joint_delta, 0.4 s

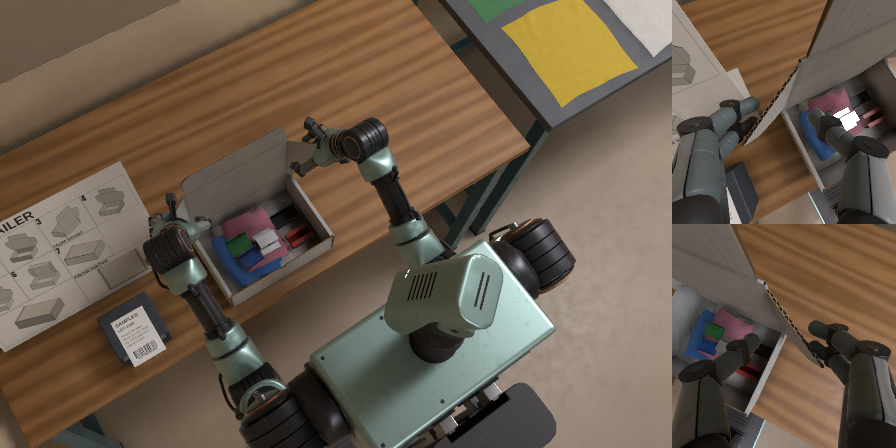R joints 12 -7 107 8 -87 65, 581 -148 1027, 52 25 -82, 44 -90 0, 49, tips 0 -34 146, 12 33 147, -12 33 146. L joints 14 -3 104 13 -87 63, 589 155 1027, 50 -28 -82, -50 -86 -1, 50, tips 0 34 146, 12 -33 146, -12 -33 147. Torso joints 851. Base. Camera -25 294 2476, 27 -26 -93, -57 -82 6

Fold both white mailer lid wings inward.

R500513501523495486501t500500500i500500500m500499500 L501511500520495487501t500500500i500499500m500501499 B500500500
